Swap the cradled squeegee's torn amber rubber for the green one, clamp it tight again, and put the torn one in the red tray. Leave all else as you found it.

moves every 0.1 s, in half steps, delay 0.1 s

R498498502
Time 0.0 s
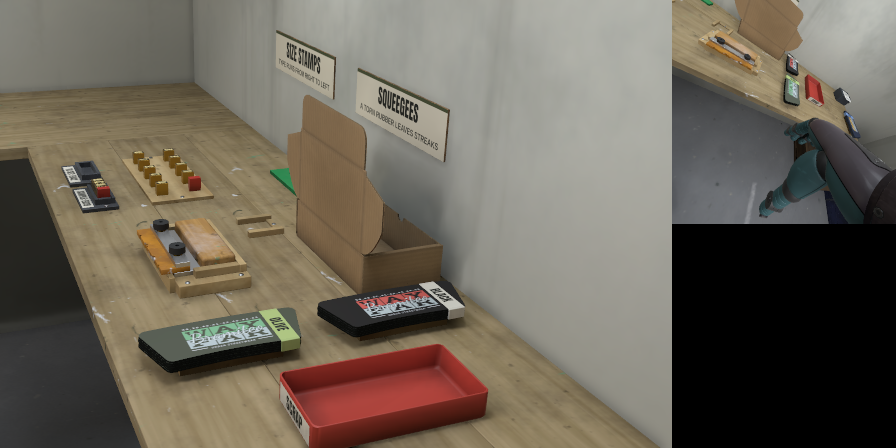C522 R357612501500600500599500512096t515488623i521606624m504606625r487607622l472604602e290484514

B505501500
B518502500
B534505500
R510502502 B546506500
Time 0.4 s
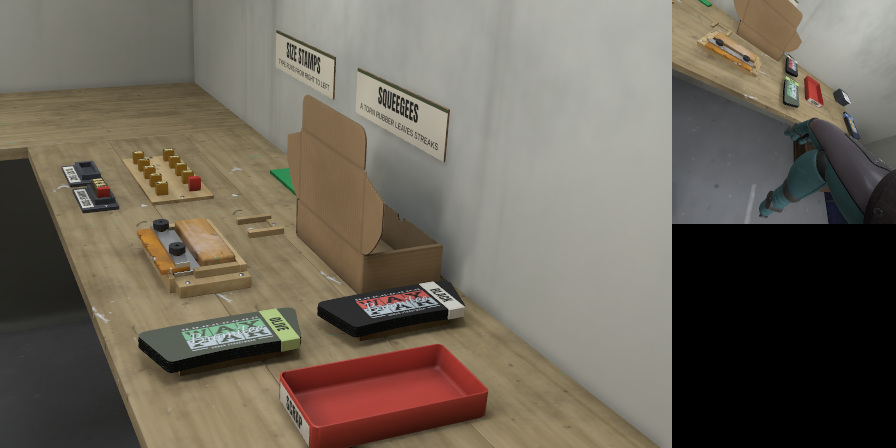C522 R361611502500600500599500512096t515488623i521606624m504606625r487607622l472604602e293484515

B549507500
B545506500
B534505500
R492498500 B518503500
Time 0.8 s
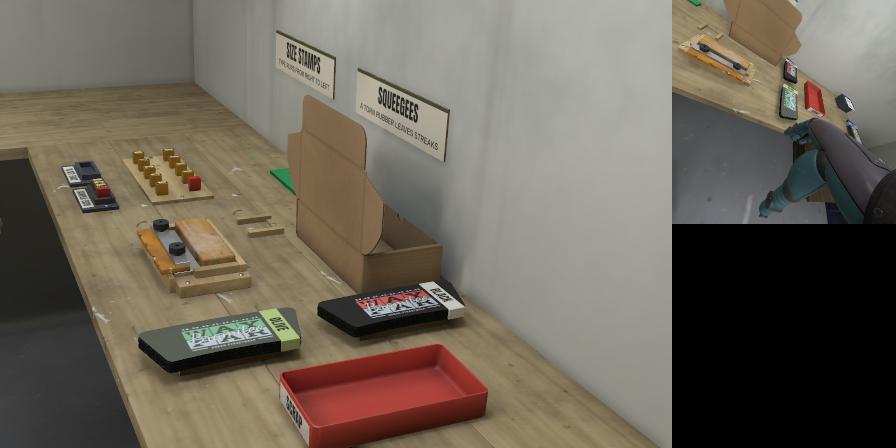C522 R383612507500600500599500512096t515488623i521606624m504606625r487607622l472604602e313484520

hold
hold
hold
hold
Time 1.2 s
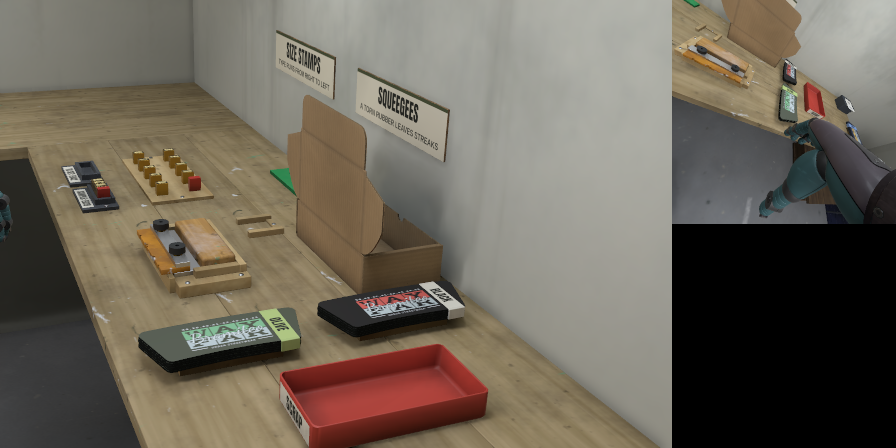C522 R383611508500600500599500512096t515488623i521606624m504606625r487607622l472604602e317484521

hold
hold
hold
hold
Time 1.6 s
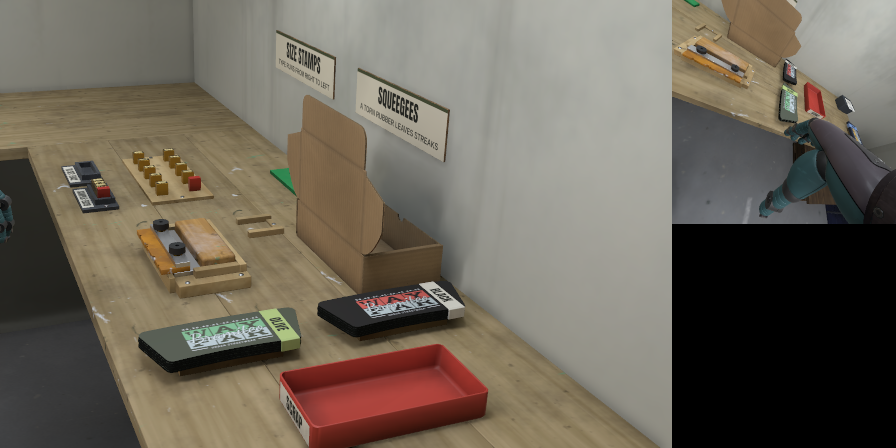C522 R384612508500600500599500512096t515488623i521606624m504606625r487607622l472604602e317484521

hold
Rr500498500
Ri501500500m501500500r500475500l501490505
Ri502500500m502500500r501445484l504460505
Ri502500500r502442458l507438483
Rr502464448l506450456
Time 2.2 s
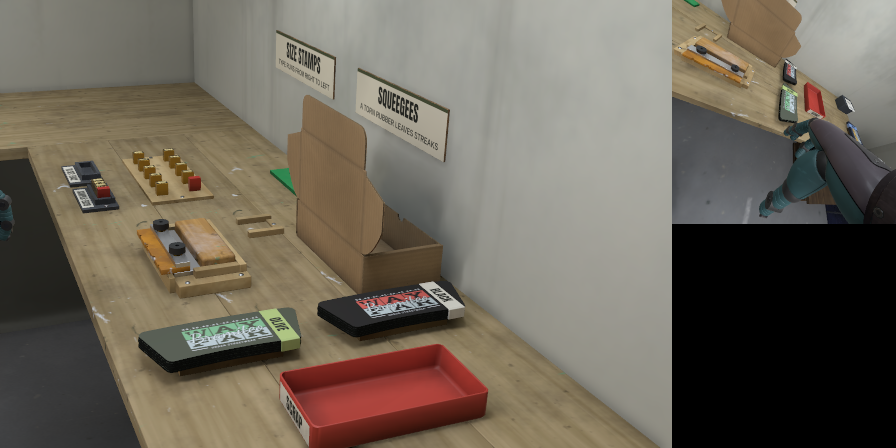C522 R384612508500600500599500512096t515488623i523605624m505606625r488562613l475575609e317484521

Rr501489463l503478457
Rr501499485l500499478
Rl500500494
R500498502t500506501i500491501m500493500r500500499l500501496
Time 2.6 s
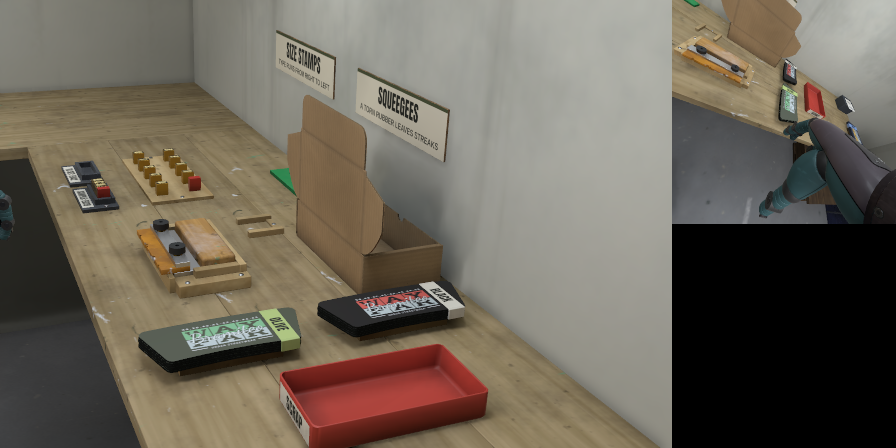C522 R384612508500600500599500512096t515488623i523606624m506606625r490540567l478539564e317484521

R500490502t500512501i500485501m500488500
R500478502t500513501i501487500m500488500
R498460502t500513500i501489500m500488500
R498444502t500513500i500488500m500488500
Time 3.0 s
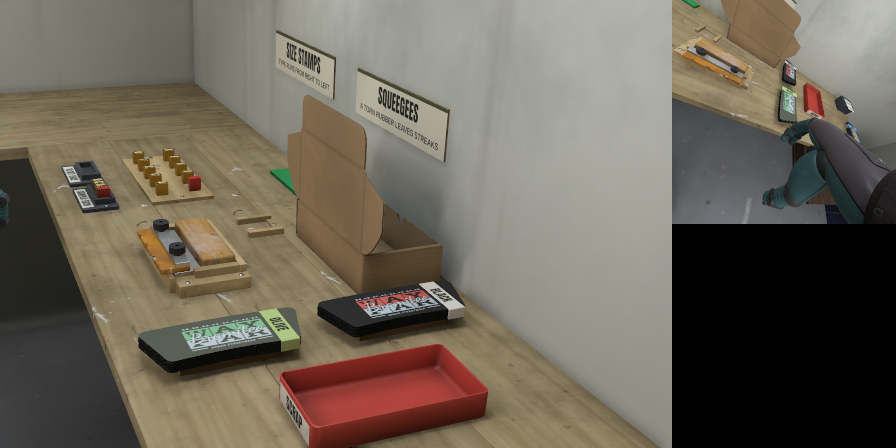C522 R384610508500600500599500512076t515501624i524590625m506594625r490540566l478539560e317483522

R500422502t500513500i500487500m501488500
R501408504t500512500i500489500m501488500
R511398515500502500500t500509500i500495500m500495500
R520400527500506500500t500502500i500498500m500495500
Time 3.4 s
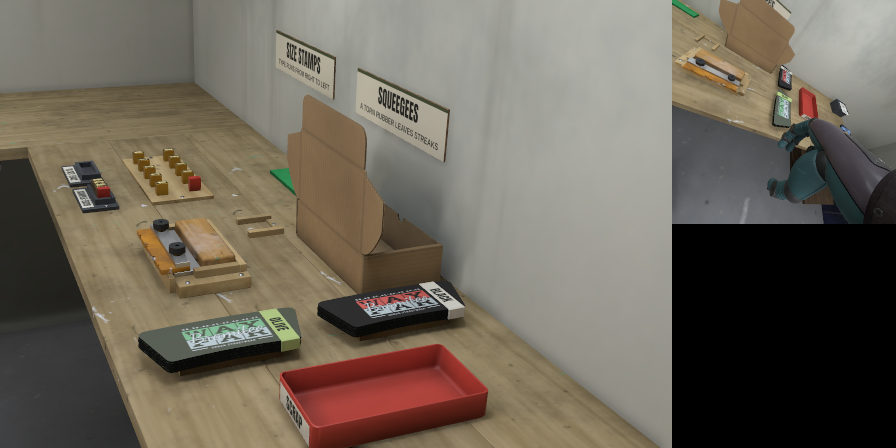C522 R384597508500600500599500512046t515516624i524575625m507578625r490540566l478539560e317476533

R539410544500510500500t500502500m500496500
R556424562500516500500t501509499i499494499m500494499r500500499l501500499
R574442582500522500500t500501500i500499500m500499500r501500500
R585460597500526500500t500499500r501500500
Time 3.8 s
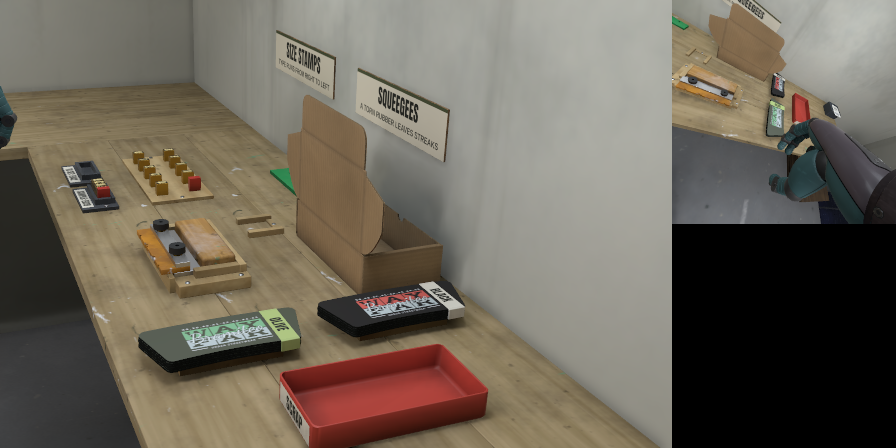C522 R391583516500600500600500506035t516523624i523572625m506573625r490540566l479539560e315470549

R591476603500528500500r500500501
R590486600500530498500r499500500
R585492595500528498500
R578496588500528498500e544502543
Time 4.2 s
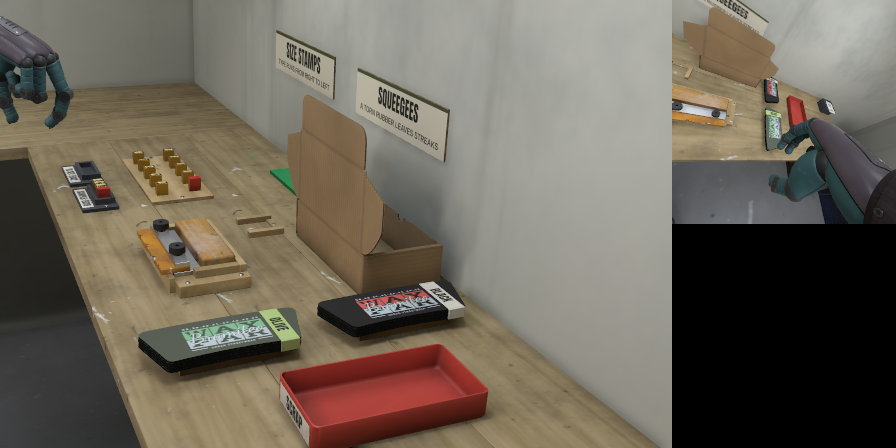C522 R406579532499600500599501490039t515520624i524573625m507574625r490540566l479539559e318468559

R575498583500526498500e549506548
R572498578500526498500e550508559
R567498575502528498500e551510571
R562498571500528498500e550514579
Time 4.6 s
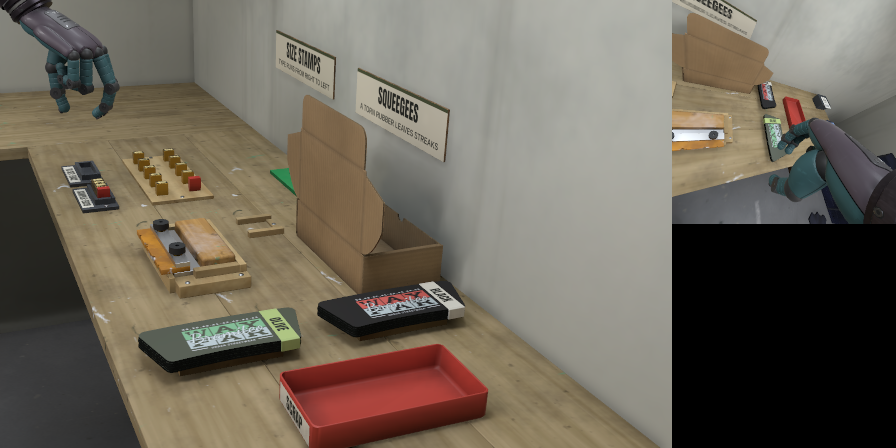C522 R419579546499600500597501475039t515520624i524573625m507574625r490540566l479539559e326469567

R558498569500536498500e547518589
R553498563500546500500e547524601
R550498559500558500500e546532615
R544496551498578500500e546546631
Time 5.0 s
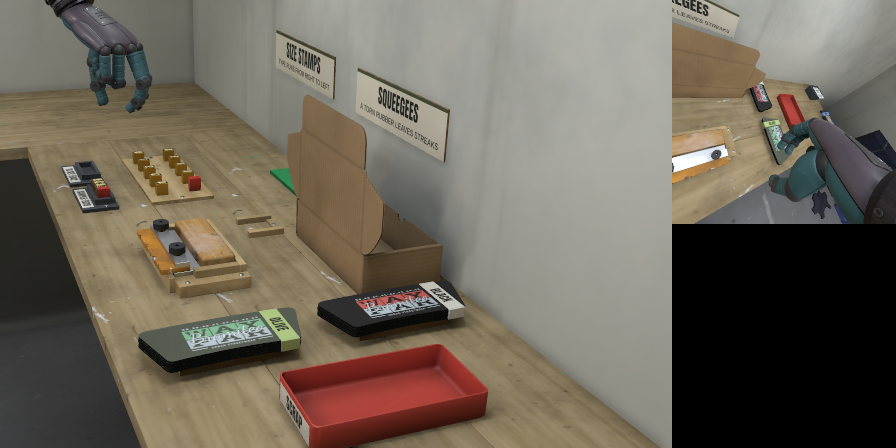C522 R428579557499600501589501455039t515520624i524573625m507574625r490540566l479539559e334471580

R538496541498596498500
R528494531498612498500
R521494525498622498500
R516496520498628498500
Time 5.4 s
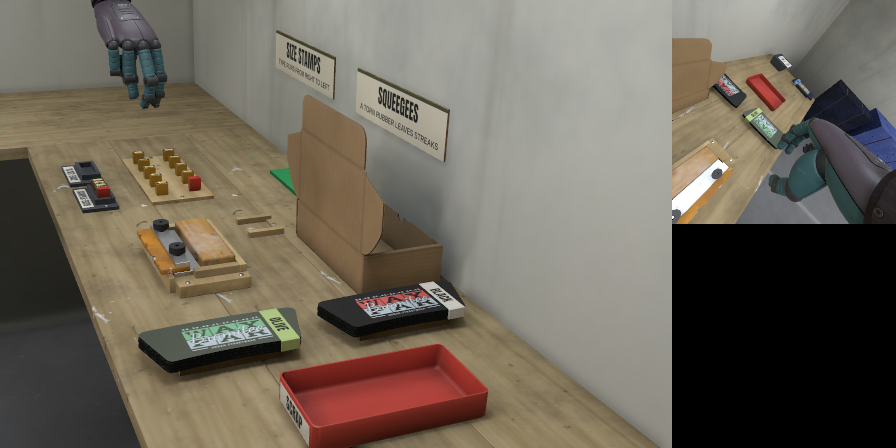C522 R435578563499600501553501415039t515520624i524573625m507574625r490540566l479539559e342480601

R517500522498630500500
R522502528500628500500
R527502535502622500500
R530502538502608500500
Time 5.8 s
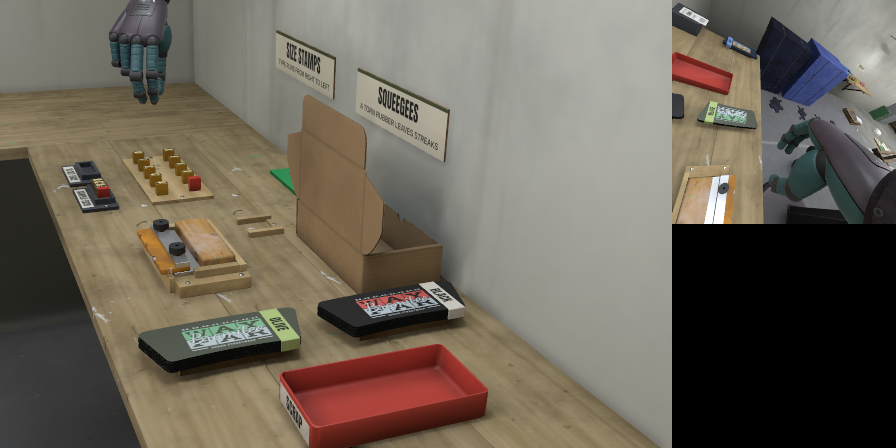C522 R438578567501600499482499402039t515520624i524574625m507574625r490540566l479539559e356496613

R531504536502590502500
R526504531503566503500
R519502523504546501500
R512500511504526501500
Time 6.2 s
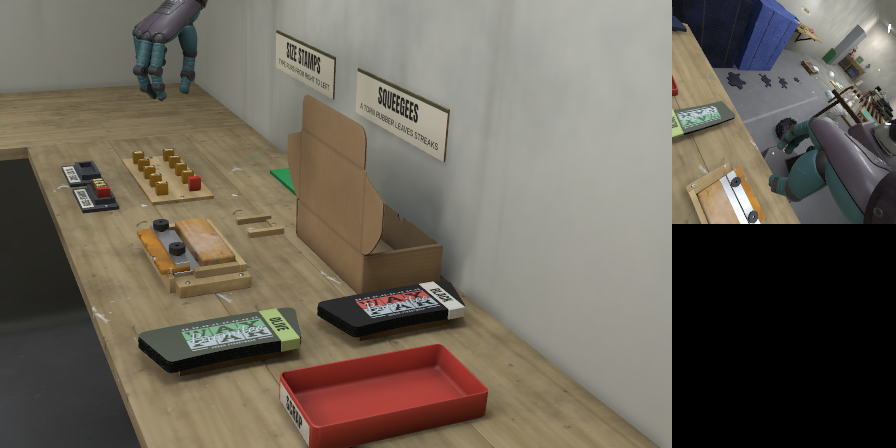C522 R444578574500600499437499422039t515520624i524574625m507574625r490540566l479539559e371511610

R505500503
hold
hold
hold
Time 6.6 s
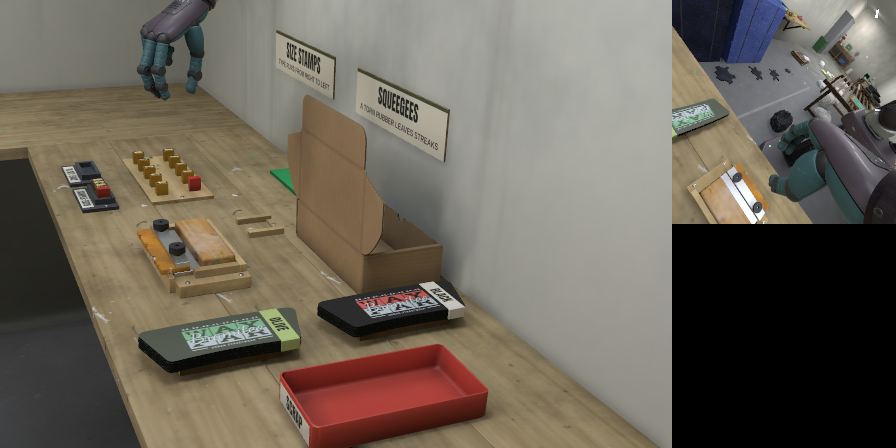C522 R445578575500600500431500427039t515520624i524574625m507574625r490540566l479539559e375515607

hold
hold
R497498497
R495496495
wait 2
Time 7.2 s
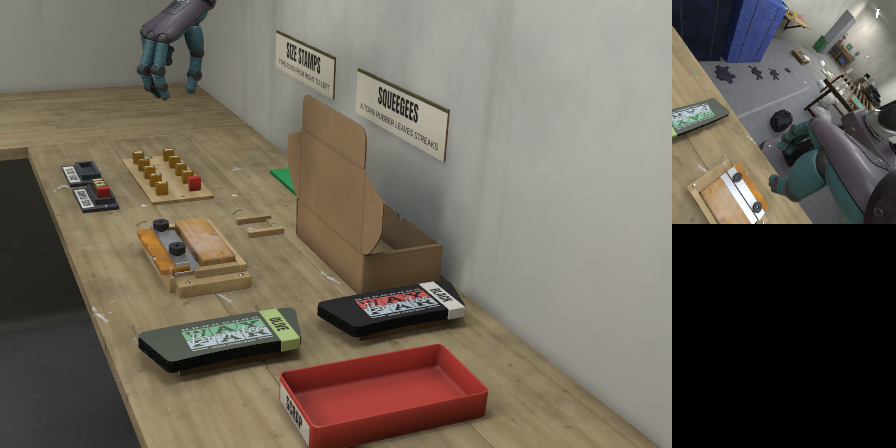C522 R445578575500600500431500427039t515520624i524574625m507574625r490540566l479539559e375515607

hold
R498500498
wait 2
R497504497
R497514497e502516498
R497528497e502532498
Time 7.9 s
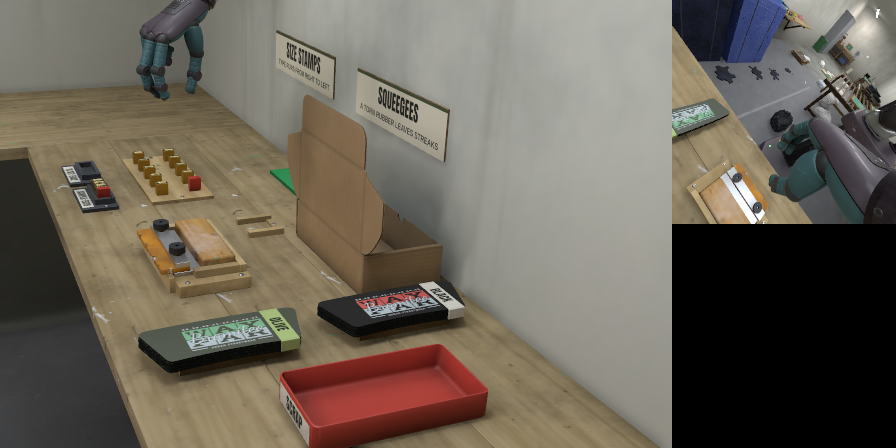C522 R445578575500600500431500427039t515520624i524574625m507574625r490540566l479539559e375515607

R498540498e502546498
R498552498e502554498
R498562498e504558499
R497562497e502558500
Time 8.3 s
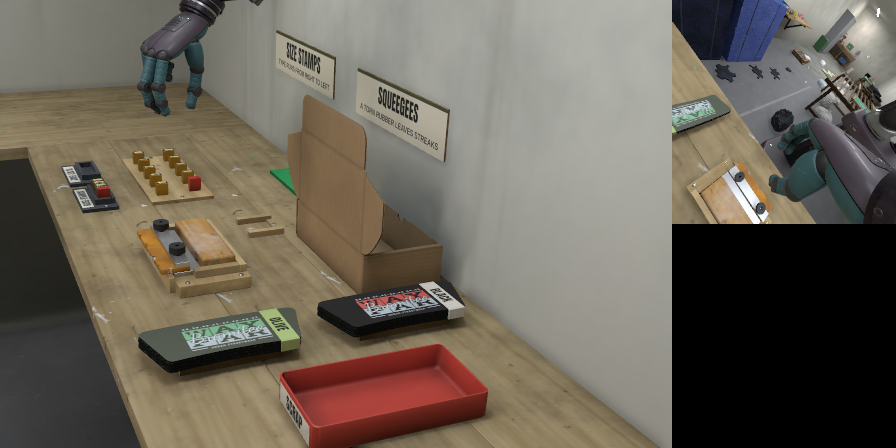C522 R445586575500600500431500427039t515520624i524574625m507574625r490540566l479539559e375521607

R497556497e502556498
R496552499e502556498
R498552500e502558498
R498554498e502558498
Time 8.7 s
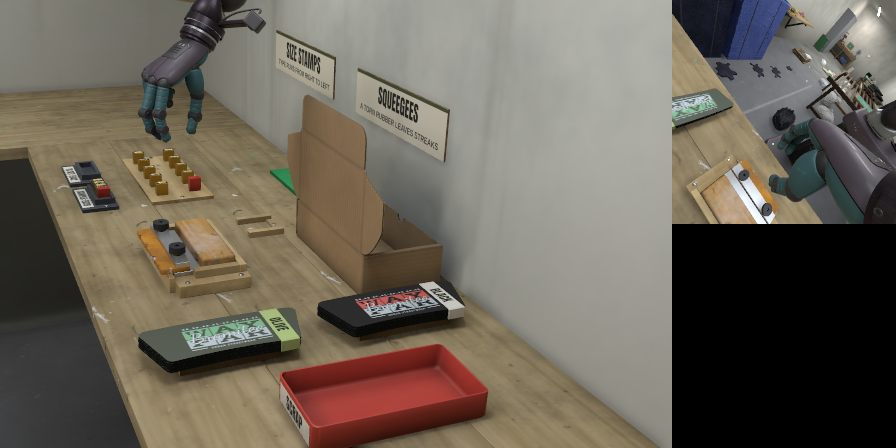C522 R445596575500600500431500427039t515520624i524574625m507574625r490540566l479539559e375530607

R498552498e502556498
R498548498e502554498
R497546497e502552498
R497548497e502554498
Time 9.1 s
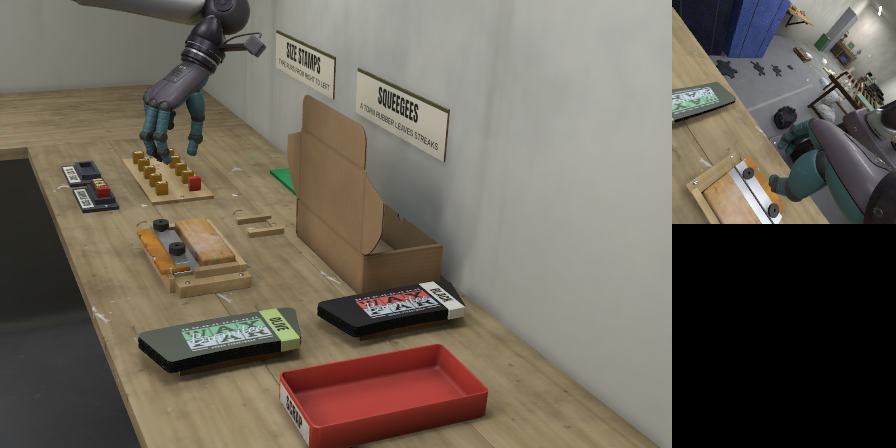C522 R445605575500600500431500427039t515520624i524574625m507574625r490540566l479539559e375539607

R498552498e502556498
R498550498e502556498
R498552498e502556498
R498550498e502554498
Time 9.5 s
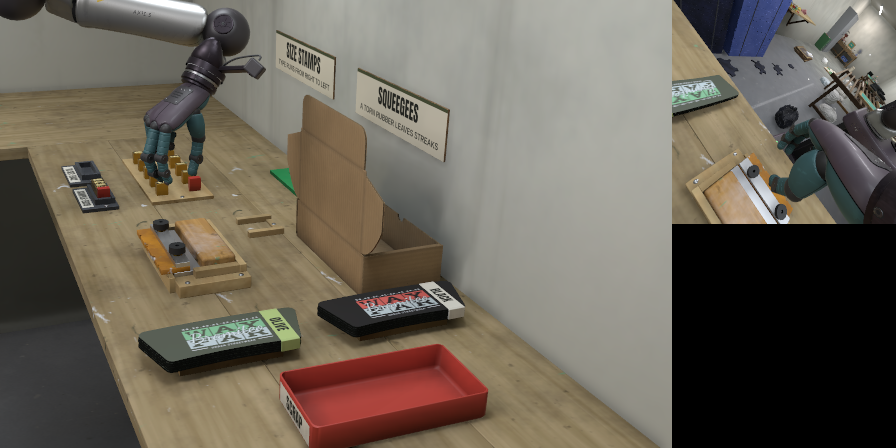C522 R445613575500600500431500427039t515520624i524574625m507574625r490540566l479539559e375548607

R498548500e502552498
R498548500e502552498
R496548499e500552498
R497548497e500554498
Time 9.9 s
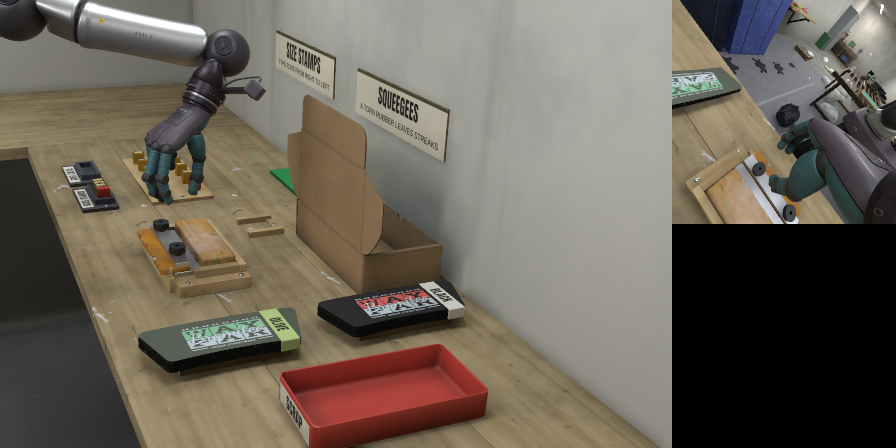C522 R445622575500600500431500427039t515520624i524574625m507574625r490540566l479539559e375556607

R498544498e500554498
R498534498e500548498
R498522498e500534498
hold
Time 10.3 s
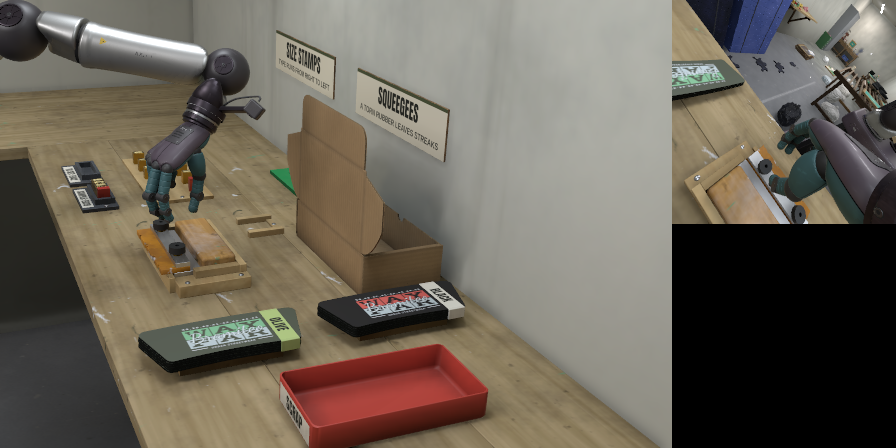C522 R445629575500600500431500427039t515520624i524574625m507574625r490540566l479539559e375564607

hold
hold
hold
R497512497
R497522497
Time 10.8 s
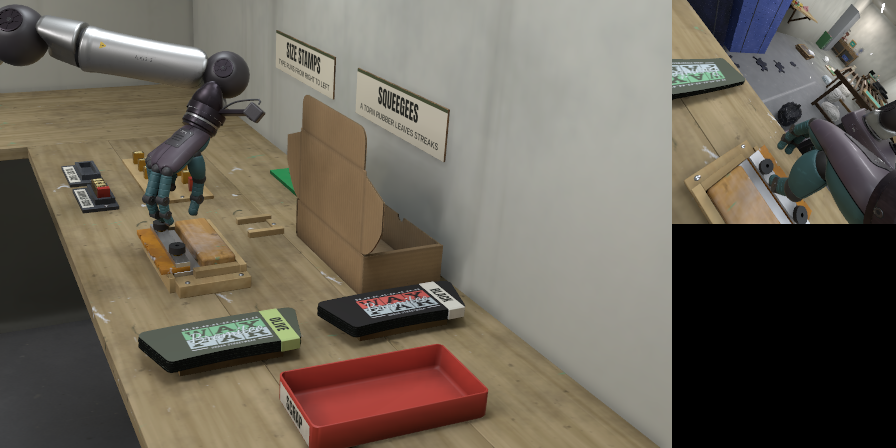C522 R445629575500600500431500427039t515520624i524574625m507574625r490540566l479539559e375566607

R495542497
R493558496
R491562496
R493558496
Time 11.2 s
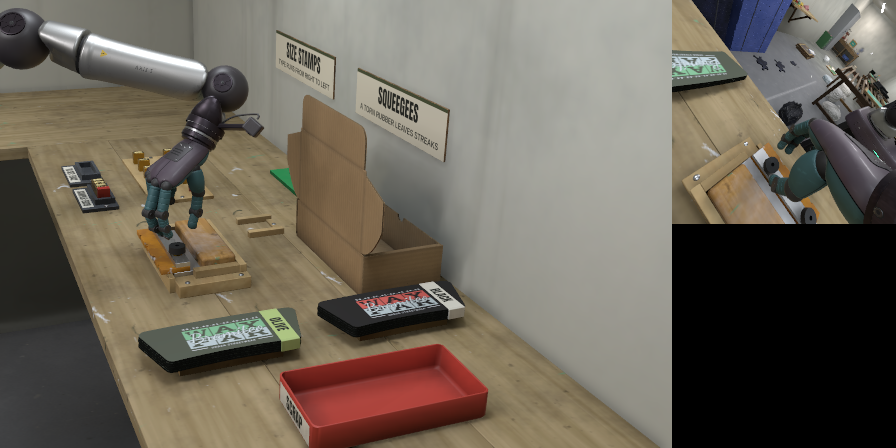C522 R444637574500600500431500427039t515520624i524574625m507574625r490540566l479539559e375568608

R495544497
R497530497
hold
hold
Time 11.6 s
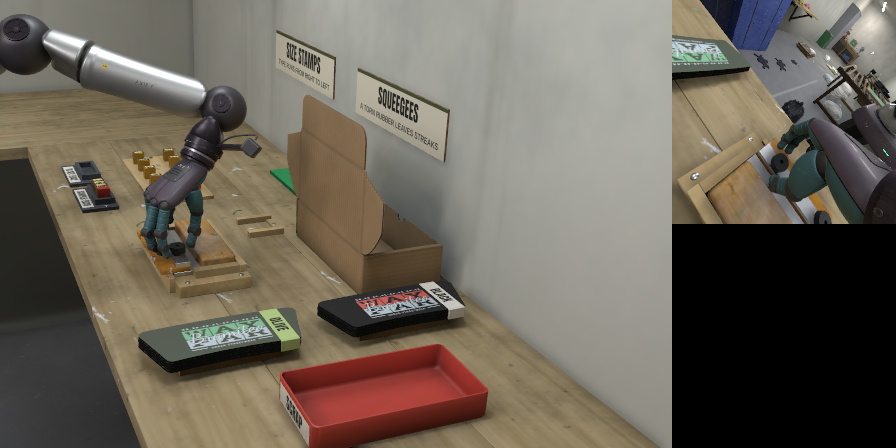C522 R443644574500600500431500427039t515520624i524574625m507574625r490540566l479539559e376570609

hold
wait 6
R498496500t500505500i500495500m500495500
R498494500
Rt500505500i500495500m500495500
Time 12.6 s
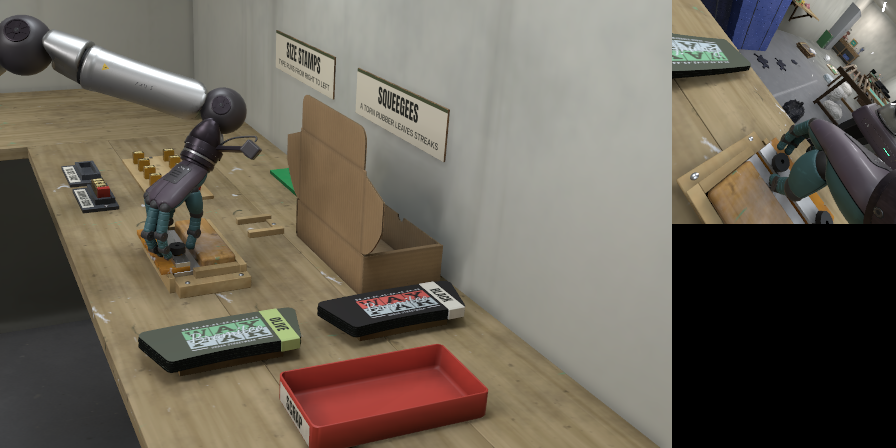C522 R443644574500600500431500427034t515522624i524571625m506572625r490540566l479539559e376571609

R498496498500496498500t500504500i500495500m500495500
R498498498500482498500t500504500i500495500m500495500
R498498498500462500500t500504500i500495500m500495500
R496498499500436500500t500504500i500495500m500495500
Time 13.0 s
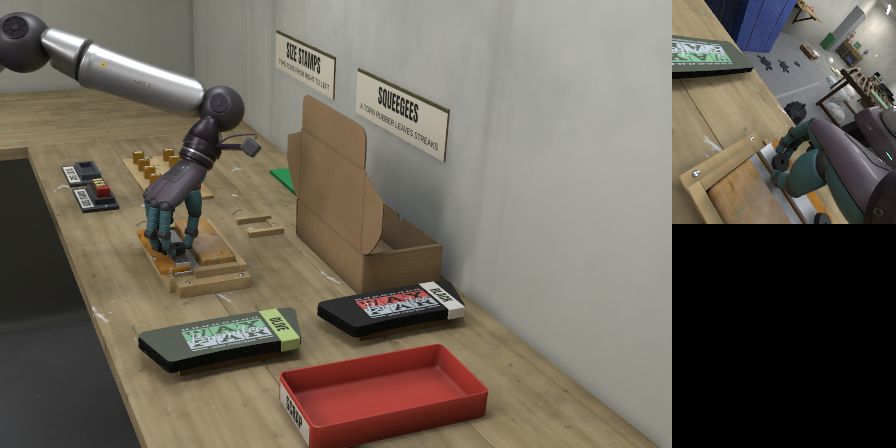C522 R443644574500600500435500424023t516527624i524565626m506566626r490540566l479539559e375570610

R496498499498414500500t499501500i500499500m500499500
R496498499498400500500t500508498i499497499m500496498r500500499l500500499
R498500500498400500500t500516495i499493497m499493496r500500497l500500497
R496498499500426500500t500520494i498491497m499491496
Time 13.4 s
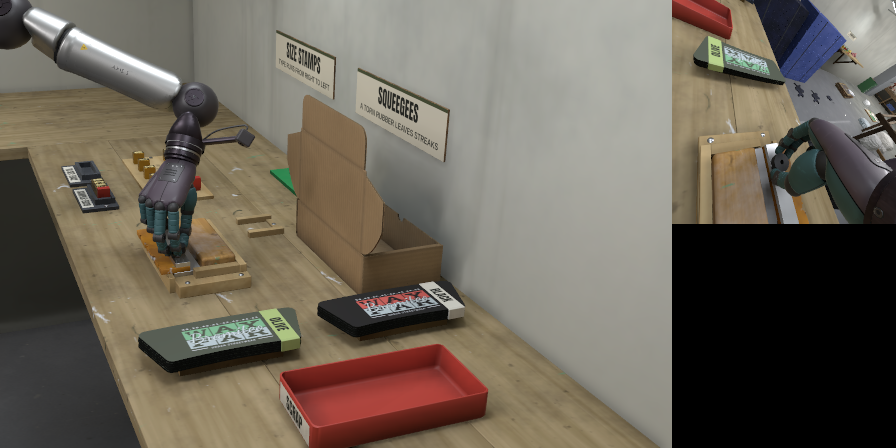C522 R443644574500600500477500403020t517528624i524563626m506564625r490540565l479540559e367561616

R496498499r500500497l501500497
Rt499519494i499490497m500490497r500500497
Ri499490497l501501498
Rr500500497l500500498
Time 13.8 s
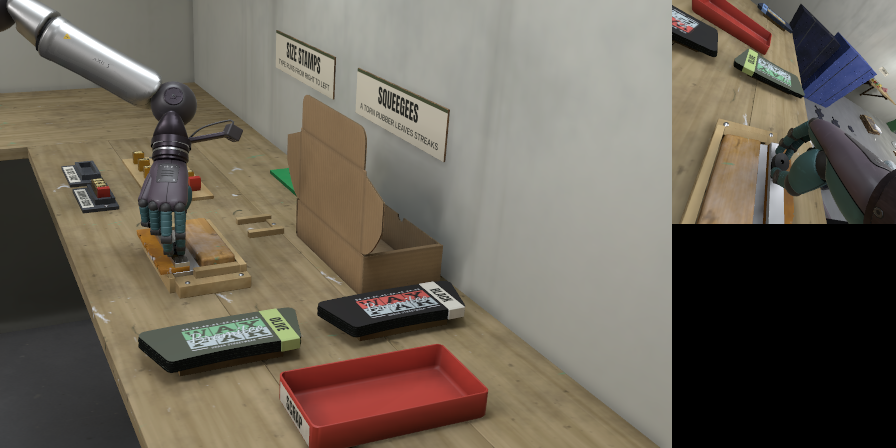C522 R443644574500600500502500400018t517530624i524562625m506564625r490540561l479540555e361555617

hold
R498498498500474500500t498518494i498491497m500491496r500501497l500500498
R498498498500428500500t498516495i499492498l500501498
R498498498500386500500m500492497
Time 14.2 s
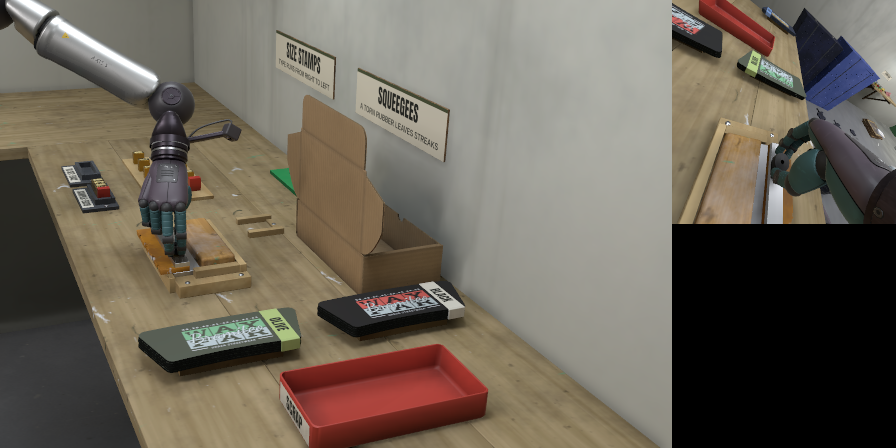C522 R443644574500600500510500400019t516529624i524562625m506564625r490540558l478540553e360554617

R497498497500362500500t499515495i499493498r500501499l500501499
R497500497498362500500i499494498m500493497l500501499
R497500497498374498500t499515496r500501499
R496500499500388498500r500501499
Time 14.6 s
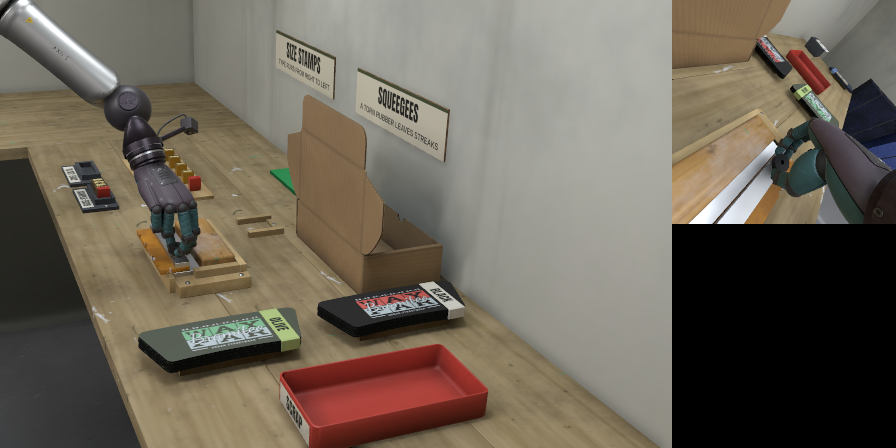C522 R443644574499600500574501433019t516528624i524561625m507563625r490541557l478542551e352541608

R497498497500400498500
R497498497500412498500e499470334
R497498497500420498500t499514496r499501499
R498498498500424498500e501502334
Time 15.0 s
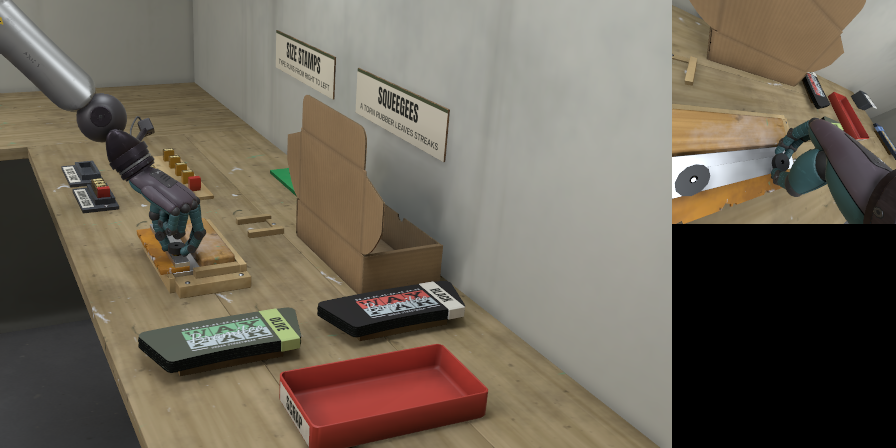C522 R443644574499600500599501483019t516529624i524562625m507564625r490542556l478542551e351532583

R499498496500424498500
R499498496502418500500e501538324
R499498496502412500500
R498498498502402500500
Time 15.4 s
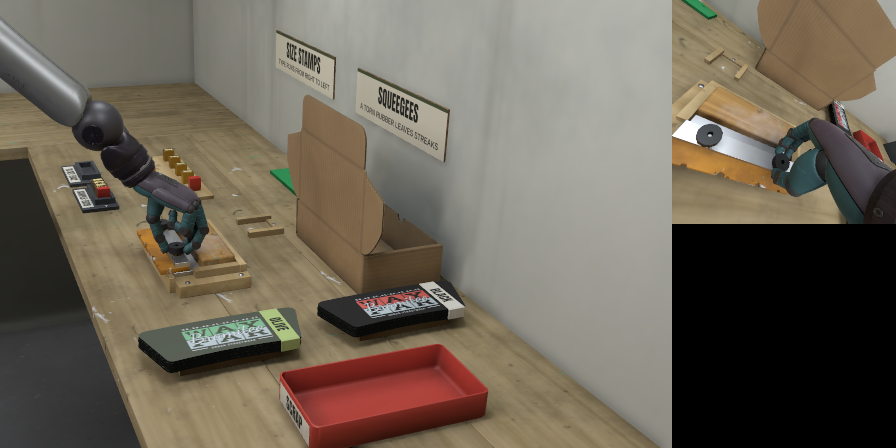C522 R443644574499600498596501528019t516529624i524562625m507564625r490542556l478542551e352533556

R498498498504386499500e517606334
R501496496504368499500
R501496496504356499500
R501496496504350501500
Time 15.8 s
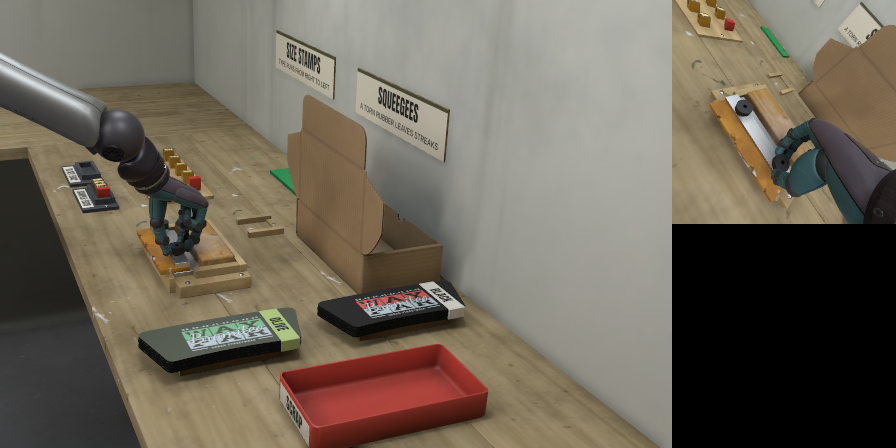C522 R443644575500600498559502581019t515528624i524561625m507563625r490542556l478542551e354548530

R499496494502348500500
R499498496502348502500
R499498496502348502500
R498498498502360502500
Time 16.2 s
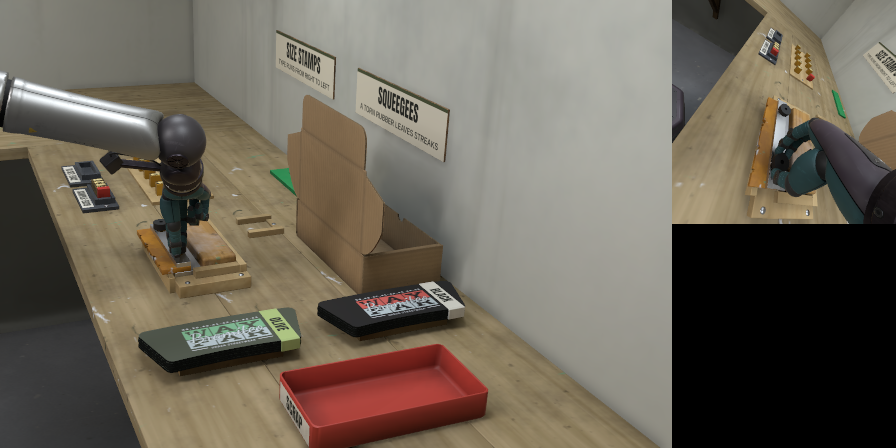C522 R443644574501600499476502597019t516529624i524562625m507564625r490542556l478542551e368569526

R497498497501402504500
hold
R497496497500480502500
hold
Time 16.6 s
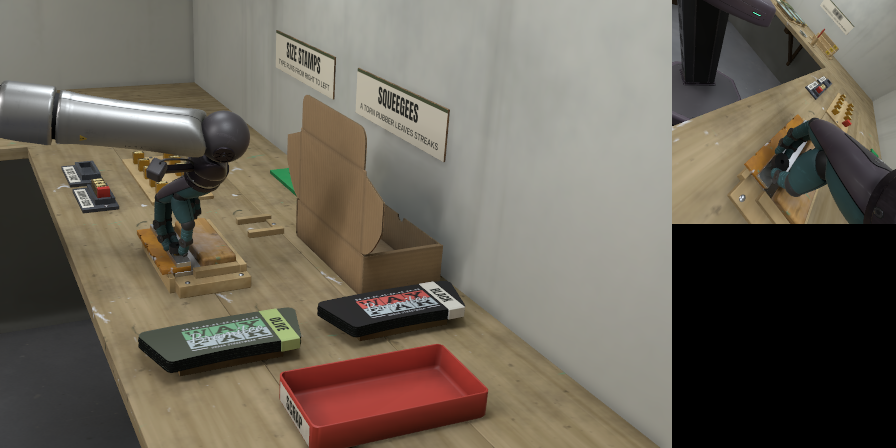C522 R443644574501600500431501572019t516529624i524562625m507564625r490542556l478542551e380579539

hold
R498498500
Re503514497
Re503526488
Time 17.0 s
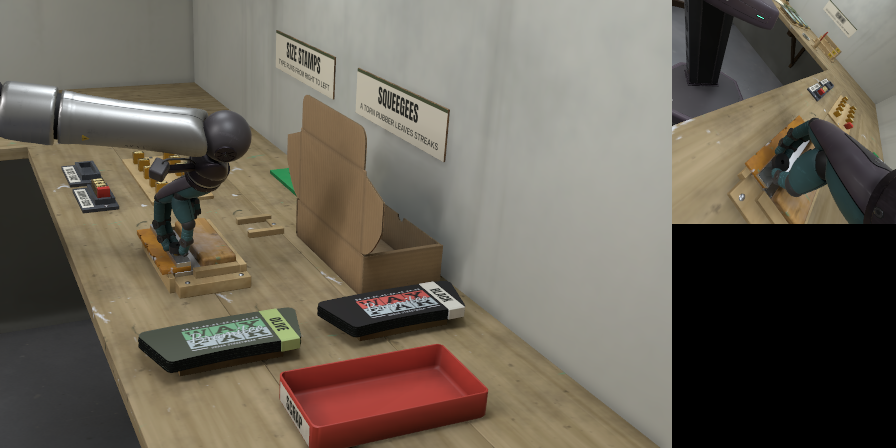C522 R443644574501600500429501571019t515529624i524562625m507564625r490542556l478542551e380579540

Re502540480
Re503548478
Re504552480
Re506552485
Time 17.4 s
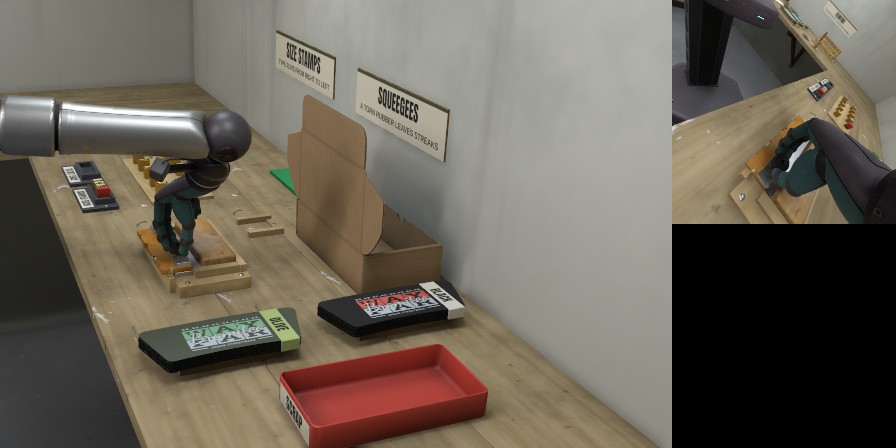C522 R443644574501600500429500571019t515529624i524562625m507564625r490542556l478542551e380584537

Re507554489
Re504556491
Re505556495
Re504554499
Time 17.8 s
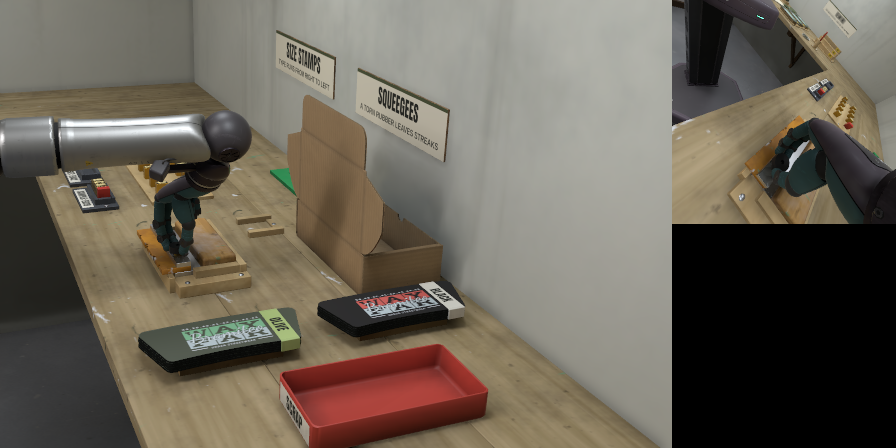C522 R443644574500600500429500571019t515529624i524562625m507564625r490542556l478542551e381593534

hold
Re507524506
hold
hold
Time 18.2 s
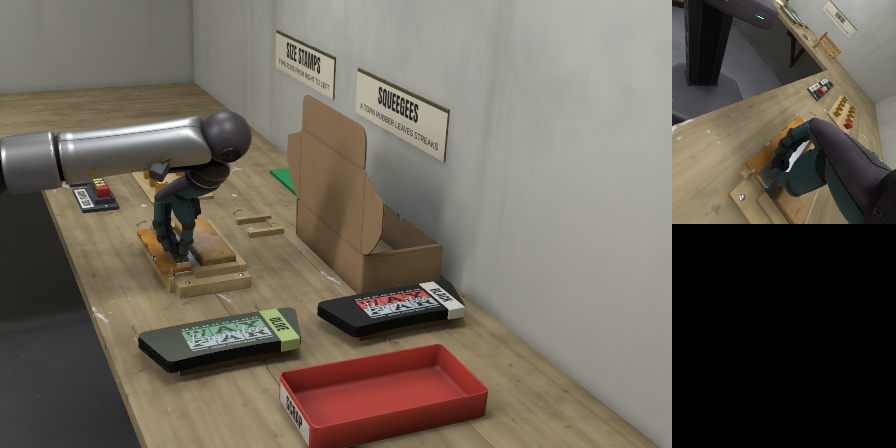C522 R443644574500600500430500571019t515529624i524562625m507564625r490542556l478542551e381600534

hold
hold
R498498500500502500500t500509498i499496499m500495499
R498498500500512500500t500501500i500499500m500499500e494488490
R498498500500550500500t500498500i500502500m500502500
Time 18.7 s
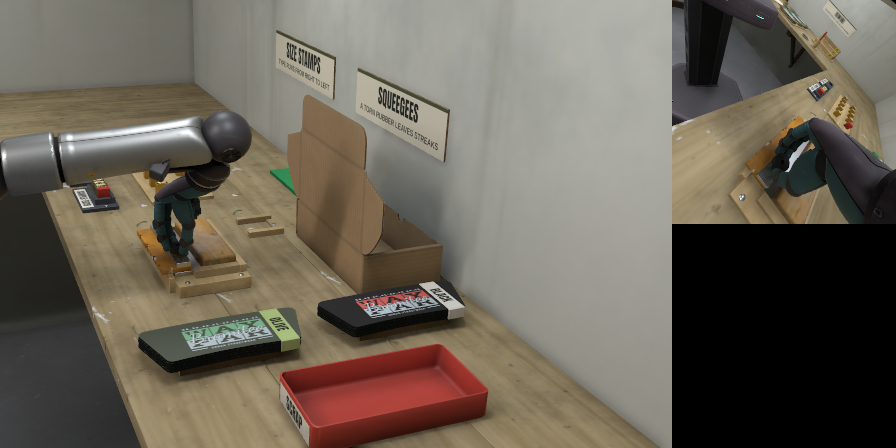C522 R443644574500600500430500571020t515529624i524562625m507564626r490542556l478542551e381601534

R498498500500594500500t500496500i500504500m500504500
R498498498500628498500i500504500e412500375
R498496500502642498500
R498496502502648498500e392478387
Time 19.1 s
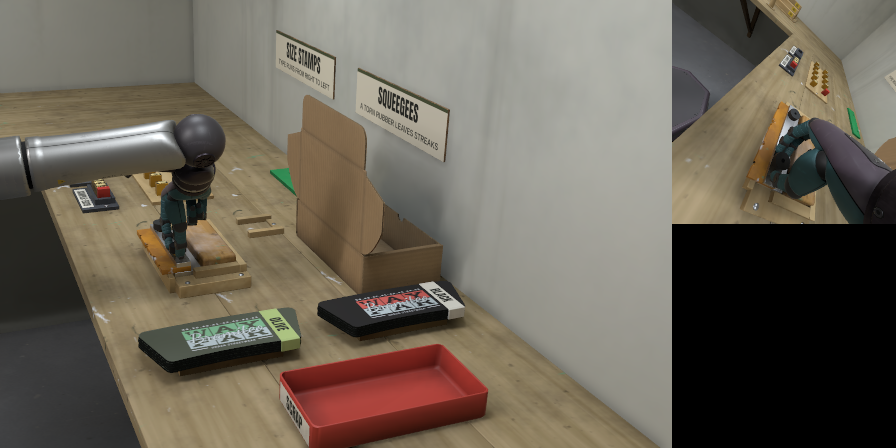C522 R444644574500600498465502594027t515525624i525567626m507568626r489542556l478542551e374599522

R495496503505646497500
R495496503505636497500
R496496501505624497500i499499499m500500499e431396470
R498498502505614497500
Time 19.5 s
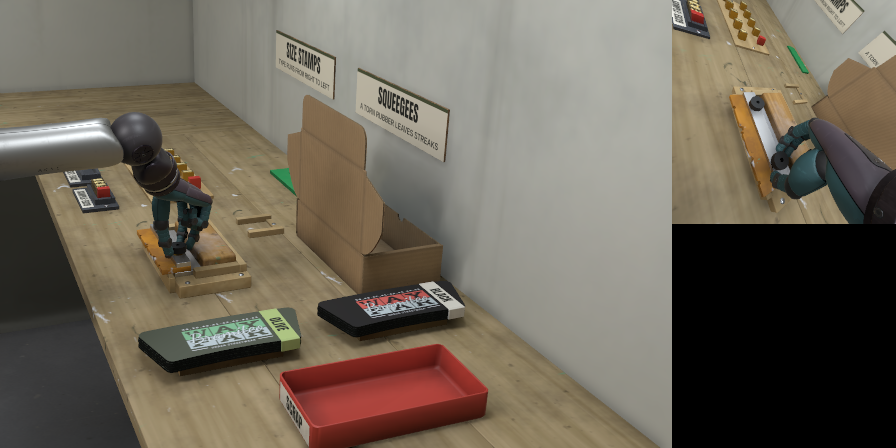C522 R444643574500600498553502585029t515525624i525568626m507569626r490542556l478542551e357592506

R497500503503604497500e468360532
R496498501503600497500e484354560
R495498503502598498500
R498498502502598498500e510354619
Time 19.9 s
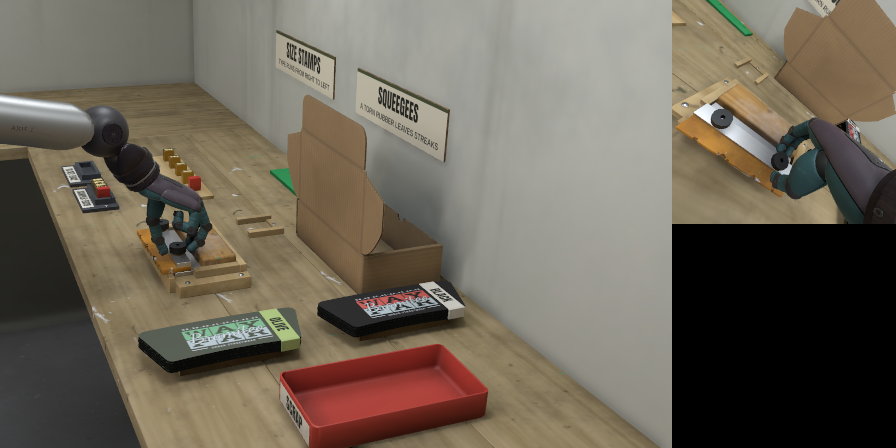C522 R443644574500600499592500540029t515524624i524567625m507569625r490542556l478542551e351570509

R498496502500600498500i501499501
R500494500500608498500e531416618
R500494498500622498500
R500496498500636498500e562486604
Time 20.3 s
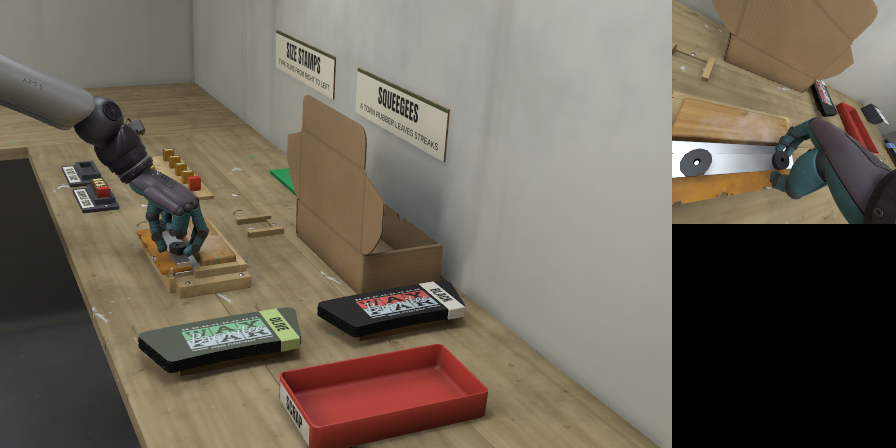C522 R443644574499600500600501491029t515524624i525567626m507569625r489542556l478542551e353549527

R500496498498644498500i499500499
R498496502498648498500i499502499r500499502l500499502e581532596
R497496503498650500500r500500503l500498504
R495498503500650500500t500501500r500500503e582566580
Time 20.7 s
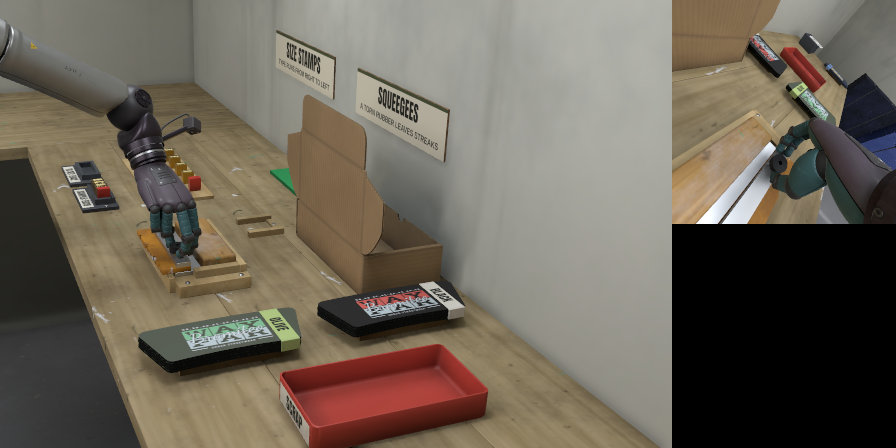C522 R444643574501600500555500416029t515524624i524568625m507569625r490542557l478541552e364548544

R495500503500648502500r500500502l501500502
R493502503502648502500l501500501
R494504501502648502500r500499501e560570579
R495502503502630502500r500499501e546556578
